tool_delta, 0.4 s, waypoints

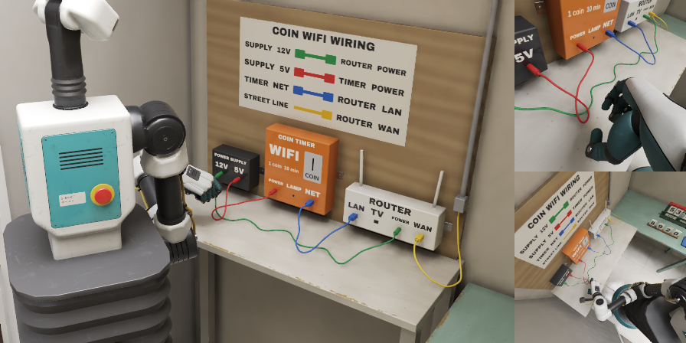R -138 878 1759, 7 90 44, 98 1 -19, 19, tips 17 23 106, 17 71 108, 6 44 74, -10 40 66, -22 39 60. Base. Camera 969, 1 41 91, 100 -2 0

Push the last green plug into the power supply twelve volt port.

R470504494503498491501i500500500m500500500r500500500l501500499 B500500500
